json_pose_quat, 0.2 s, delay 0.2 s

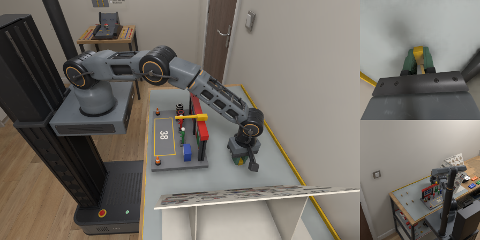R 625 -244 23, 0 0 -100, -99 -16 0, 17. Base. Camera 375 -661 609, 4 74 -67, 100 -5 1
{"arm": {"position": [0.625, -0.244, 0.023], "rotation": [0.001, -0.761, 0.649, 0.000], "gripper": 0.017}, "base": [0.000, 0.000, 0.000]}

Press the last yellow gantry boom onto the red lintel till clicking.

{"arm": {"position": [0.624, -0.239, 0.049], "rotation": [0.001, -0.777, 0.629, 0.000], "gripper": 0.000}}
